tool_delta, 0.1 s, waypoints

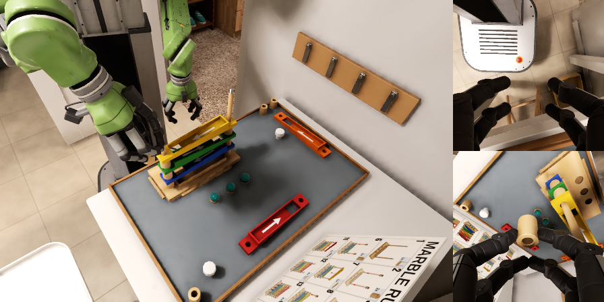R -123 424 361, 43 90 1, -2 0 100, 19, tips 18 -18 146, 18 18 146, -18 6 142, -18 -7 142. L -111 650 705, -3 100 8, 95 1 31, 44, tips 18 30 147, 18 -30 147, -18 -30 147, -18 30 146. Base. Camera 1446, 4 76 65, 100 -6 0

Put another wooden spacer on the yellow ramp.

R468550460498501496486t500511496i500483494m500497499r500504498 L501500500500500500499t500500500i500500500m500500500r500500500 B500500500
